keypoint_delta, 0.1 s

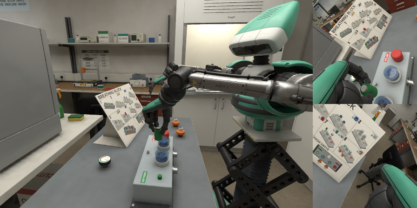R 16 244 1141, 0 100 0, -99 0 11, 96, tips 15 -12 123, 21 106 124, 4 106 125, -13 107 122, -28 104 102. L 11 243 511, 1 100 2, 65 1 -76, 21, tips 16 -28 124, 24 -63 125, 7 -66 125, -10 -42 56, -22 -42 51. Base. Camera 438, 0 28 96, 100 -1 0

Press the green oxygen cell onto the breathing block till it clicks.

R500501500499499500499499500t500500500 L504515436492499511510500487t502482495i498509497m500509497r500501501l501501500 B500500500
